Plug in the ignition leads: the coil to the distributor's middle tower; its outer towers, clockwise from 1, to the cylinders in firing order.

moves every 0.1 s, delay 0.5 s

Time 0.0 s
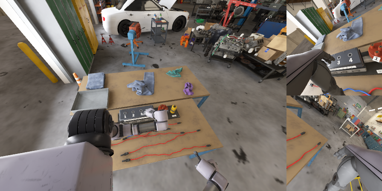C550 R610713264500600500598500517096t515488623i526605624m505606625r484606622l460602603e534626207 L518692349500600500560500420096t515512623i526395624m505394625r484394622l460398603e456654302 E580550

hold
Lm500502500
Lm500519499r501511501l500502501
Lm500544485r504542494l505524507
Lm500555462r505563467l511553495
Li500501500m500541456r503550447l512560467
Lm500518469r501522457l507538454
Lr500504479l502510466
Li500499500m500501494r500501493l499499485
Lm500500495r500500495l500499494
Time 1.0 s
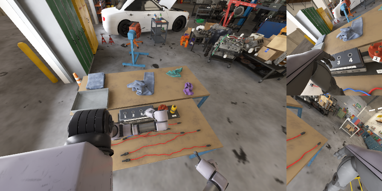C550 R610713264500600500598500517096t515488623i526605624m505606625r484606622l460602603e534626207 L518692349500600500560500420080t515512623i526395624m505439609r488438614l466425610e456654302 E580550

Rm500498500 Ll500500496
Rm500481499r501490501l500498501
Rm500456485r504458494l505476507
Rm500445462r505437467l511447495
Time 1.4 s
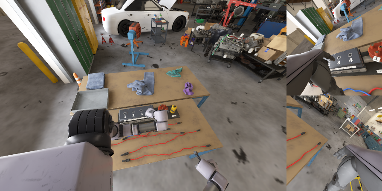C550 R610713264500600500598500517096t515488623i526605624m505606625r484606622l460602603e534626207 L518692349500600500560500420071t515512623i526395624m505457578r489461570l473462563e456654302 E580550

Ri500499500m500459456r503449447l512440467
Rm500482469r501478457l507462454
Rr500496479l502490466
Ri500501500m500499494r500499493l499501485
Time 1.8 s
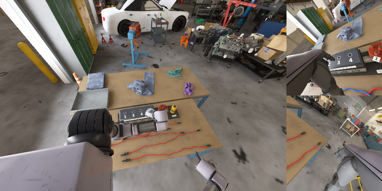C550 R610713264500600500598500517092t515488623i526605624m505584623r485590623l462595606e534626207 L518692349500600500560500420072t515512623i526395625m505457574r489460566l473462560e456654302 E580550

Ri500499501m500500495r500500495l500501494 Li500501500
R508500492499501497500t500503501i499492501l500500496 L503501500500501500500t500497501i500504501
R520500479498503492500t500507501i499488501 L507502500500503501500t500493501i499507501
R531499467498504487500t500510501i499488500 L511503500500504501500t500490501i499509501
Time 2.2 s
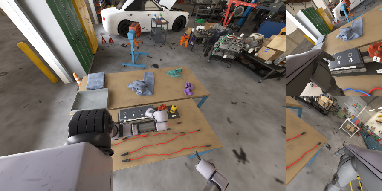C550 R610713264500600500599500517071t515488623i526604625m505543579r489540571l473537566e534626207 L518692349500600500560500420072t515512623i526395625m505457574r489460566l473462560e456654302 E580550

R536498462498504485500t500511501i499490500 L514503499500505502500t500489500i499510500
R537497459497504484500t500510500i499490500 L515503499501505502500t500490500i499510500
R537493460497502483500t500511500i499489500 L517503499501506502500t500490500i499510500
R536491459498500483500t500511500i499489500 L517503499500507502500t500489500i499510500
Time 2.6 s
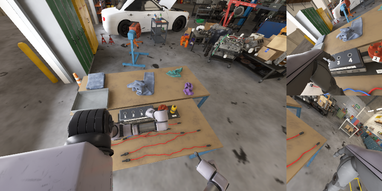C550 R614713260505600499599495515064t515491624i525597626m505543574r489540566l473538560e534627206 L519692349500600500559500419066t515509624i525399625m505457574r489460566l473462560e458655302 E580550

R534490459498499484500t500511500i499489500 L517503499500507502500t500489500i499510500
R535487458498497484500t500510500i499489500 L520502498501508503500t500488500i499511500
R533485458498494484500t500509500i500495500 L524502497501509503500t500490500i499511500
R528486459498491486500t500508500i500495500 L525501495501510504500t500492500i500505500
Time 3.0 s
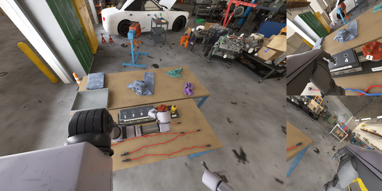C550 R630711244527596495596474511044t515504625i524583626m505543574r489540566l473538560e537628200 L525694349497600501553503415046t515496624i524412626m505457574r489460566l473462560e464655299 E580550

R523487463498489489500t500504500i500499500 L526501494501511504500t500493500i500505500
R520488468498488492500t501513497i499482495m500500499r500500498l500500499e506499485 L526500494501511504500t500497499i499508498
R514491475498489496500t500501500i500499500m500500501r500501500l500499500e506496492 L524499494501510504500t502477493i498528490m500500498r500500498l500500498
R508494480498489500500t499502500r500500501l500500501e503499492 L524498495501510505500t499500500i500501500m500500501r500499500l500501500
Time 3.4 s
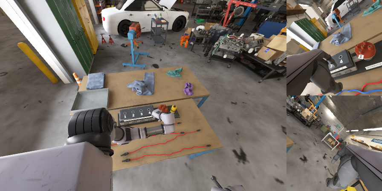C550 R645706226549587494587453517025t515517625i523570626m505543574r489540566l473538560e540629193 L534695348493600502542505410026t515482624i523426626m505457574r489460566l473462560e471656295 E580550

R504497478496489503500t499498501m500500501r500500501l500500501 L526498493501512505500t500494499i500503500m500499500r500500499l500500499
R501500479495489506500 L528497491501513505500t499510503i501486505m500500501r500500501l500500501
R498502481494489509500 L530495490502513506500
R496503481493491511500 L531494489502513506500
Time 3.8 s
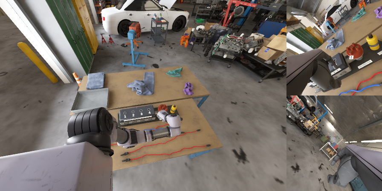C550 R653701213559581501577444532010t516527623i522560623m505543574r489540565l473537559e542629186 L544694346487599505528508404009t516472623i522440623m505457574r489460566l473462559e481655291 E580550

R494504481492494513500 L531494488502514506500
R491505483491497515500 L530493487502514506500i500499500
R489504484490500516500 L530491486503515506500
R489502484489502515500 L531490486503515506500
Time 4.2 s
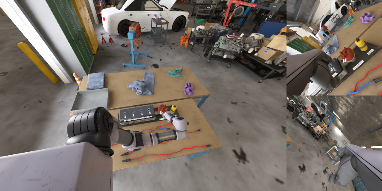C550 R654701205551586505574453547016t515525624i522568626m505543575r489540566l473537560e542629182 L555693342480598509509512401013t515473624i522435625m505456574r489460566l473463559e490652286 E580550

R488500486488505515500 L531490485503515507500
R489497487487507513500 L531488485503514507500
R491492489486510511500 L530487483503515507500
R491491490486511509500 L528487484503514506500
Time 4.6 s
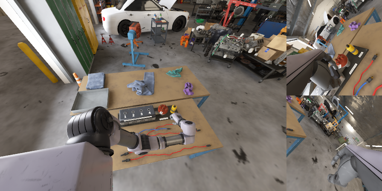C550 R650703197533594496579475556016t515525624i522568626m505543575r489540566l473537560e543629181 L568690337474595517488515402016t515475624i522432626m505457574r489460566l473463559e499649281 E580550

R492487492486513507500 L528488483504514506500
R493484494487514504500 L528486483504514506500
R493480496487514502500 L526486483504514506500
R493478499486515500500 L525485483504513506500
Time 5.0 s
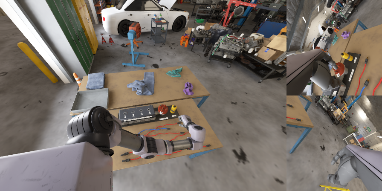C550 R644702190513597477586500550016t515525624i522568626m505543575r489540566l473537560e542629184 L581685331469591528466516407016t515475624i522432626m505457574r489460566l473463559e508644276 E580550

R495476501487515498500 L525485483504513505500
R496474503488514496500 L524485482504513505500
R496471504488514493500 L523486482505512505500
R495470506488514492500 L522486483505512505500
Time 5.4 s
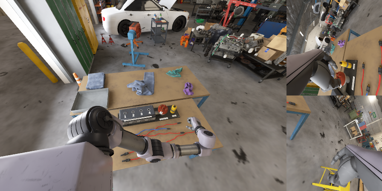C550 R640695187500591459594514531016t515525624i522568626m505543575r489540566l473537560e541629189 L592679325467586539446517417016t515475624i522432626m505457574r489460566l473463559e514639272 E580550

R495470507489514490500 L521485483505511505500
R496469507490513489500 L519485483505511505500
R496470508491511489500 L518486483504510504500
R496471509492510489500 L516488485504510504500
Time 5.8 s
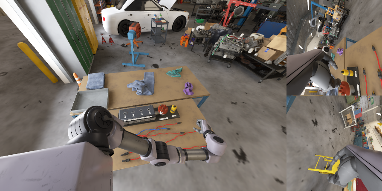C550 R638684187494583444599512508016t515525624i522568626m505543575r489540566l473537560e540628194 L602673318469580551431517430016t515475624i522432626m505457574r489460566l473463559e520634268 E580550

R496476508494508490500 L513489488504508503500
R497481506496506492500 L510492490503506502500
R498490503498503495500 L505496495
hold
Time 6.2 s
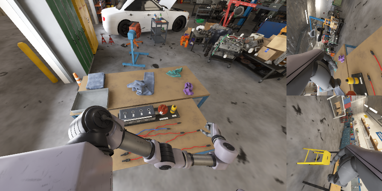C550 R636671189495575434599497489016t515525624i522568626m505543575r489540566l473537560e538626200 L611666311472574561420516443016t515475624i522432626m505457574r489460566l473463559e524629265 E580550

R500501500499500500500
hold
hold
hold
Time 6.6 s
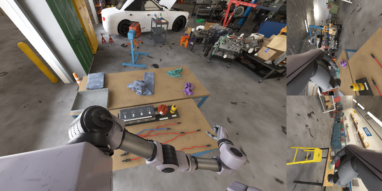C550 R635662192498571430597484480016t515525624i522568626m505543575r489540566l473537560e537626203 L615663307475570566415516451016t515475624i522432626m505457574r489460566l473463559e526627263 E580550

L500500500 B500498504
B500495511
B501491518
B501488525
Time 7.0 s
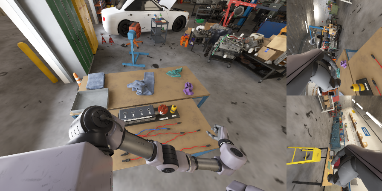C550 R635663192498571429597484481016t515525624i522568626m505543575r489540566l473537560e537626203 L615663307475571566415516451016t515475624i522432626m505457574r489460566l473463559e525627263 E580550

B501485532
B502482538
B502478545
B502475550
B503473555
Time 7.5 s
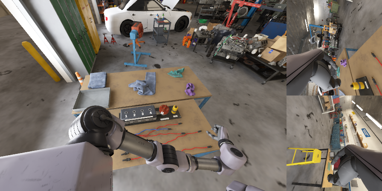C550 R635663192498571429597484481016t515525624i522568626m505543575r489540566l473537560e538625203 L615663307475571566415516450016t515475624i522432626m505457574r489460566l473463559e525627263 E580550

B504470562
B504468567
B504467570
B504464576
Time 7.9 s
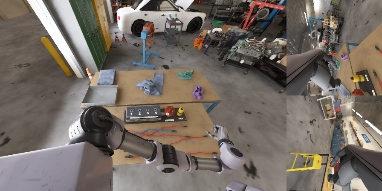C550 R635663192498571429597484481016t515525624i522568626m505543575r489540566l473537560e538625203 L615663307475571566415516451016t515475624i522432626m505457574r489460566l473463559e525627263 E580550

B505462580
B505461583
B506460585
B506460584
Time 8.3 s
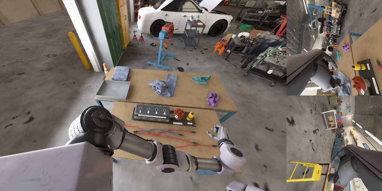C550 R635663192497570429597484481016t515525624i522568626m505543575r489540566l473537560e538625203 L615663307475571566415516451016t515475624i522432626m505457574r489460566l473463559e525627263 E580550

B506458588
B505458587
B505458587
B506458588
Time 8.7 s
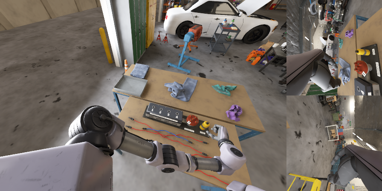C550 R635663192497570429597484480016t515525624i522568626m505543575r489540566l473537560e538625203 L615663307475571566415516451016t515475624i522432626m505457574r489460566l473463559e525627263 E580550

B506458588
B506460584
B506460584
B505462580
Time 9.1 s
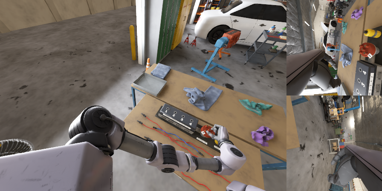C550 R635663192497570429597484480016t515525624i522568626m505543575r489540566l473537560e538625203 L615663307475571566415516451016t515475624i522432626m505457574r489460566l473463559e524627263 E580550

B504463577
B504464575
B504466572
B504469566
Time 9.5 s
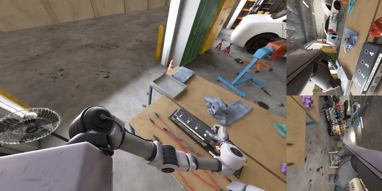C550 R635663192497570429597484480016t515525624i522568626m505543575r489540566l473537560e538625203 L615663307475571566415516451016t515475624i522432626m505457574r489460566l473463559e525627263 E580550

B504471560
B503473555
B502477549
B502480543
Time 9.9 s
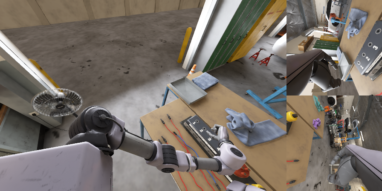C550 R635663192497570429597484480016t515525624i522568626m505543575r489540566l473537560e538625203 L615663307475571566415516451016t515475624i522432626m505457574r489460566l473463559e525627263 E580550

B502482538
B501485531
B501488525
R499500500 B500492517
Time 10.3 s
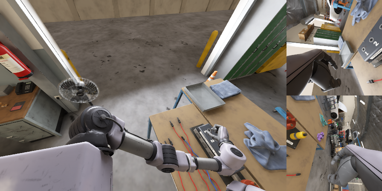C550 R635663192497570429597484481016t515525624i522568626m505543575r489540566l473537560e538625203 L615663307475571566415516451016t515475624i522432626m505457574r489460566l473463559e525627263 E580550

B500495510
hold
hold
hold
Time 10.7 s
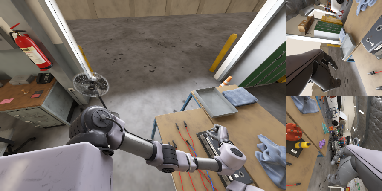C550 R635663192498570429597484481016t515525624i522568626m505543575r489540566l473537560e538625203 L615663307475571566415516450016t515475624i522432626m505457574r489460566l473463559e525627263 E580550

hold
E497500
E481502
E455505
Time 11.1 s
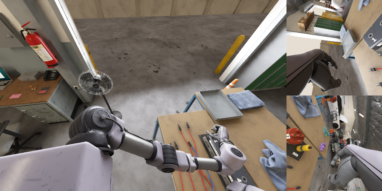C550 R635663192498571429597484481016t515525624i522568626m505543575r489540566l473537560e537626203 L615663307475571566415516450016t515475624i522432626m505457574r489460566l473463559e525627263 E580550

E422509
E390513
E364516
E348518
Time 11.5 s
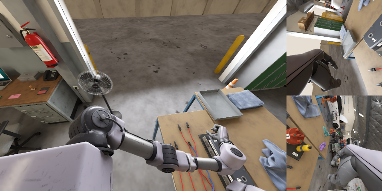C550 R636663194499571429597484482016t515525624i522568626m505543575r489540566l473537560e537626204 L614663309474571566415516449016t515475624i522432626m505457574r489460566l473463559e525627264 E579550

E341519
E343519
E356517
E378514
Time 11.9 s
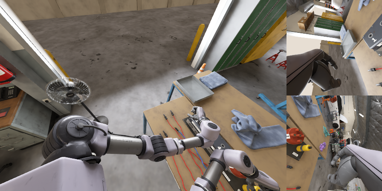C552 R638662250526571434596484521016t515525624i522568626m505543575r489540566l473537560e544625221 L573662347450571551442516420016t515475624i522432626m505457574r489460566l473463559e509626271 E556552

E409511
E444507
hold
hold
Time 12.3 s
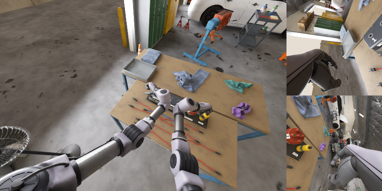C557 R596660331561571464563484576016t515525624i522568626m505543575r489540566l473537560e539623250 L485660369430571510503516401016t515475624i522432626m505457574r489460566l473463559e481624269 E519557

hold
hold
hold
hold
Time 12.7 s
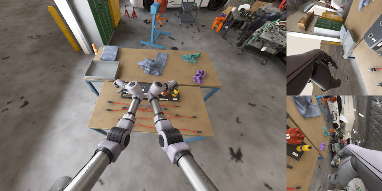C559 R560659357569571485537484592016t515525624i522568626m505543575r489540566l473537560e531622262 L443659358430571488533516407016t515475624i522432626m505457574r489460566l473463559e469623262 E501559

hold
R500502500 L500502500
R500505500e500505500 L500505500e500505500
R500509500e500510500 L500509500e500510500
R500513500e500515500 L500513500e500515500
R500516500e500517500 L500516500e500517500
R500520500e500520500 L500520500e500520500
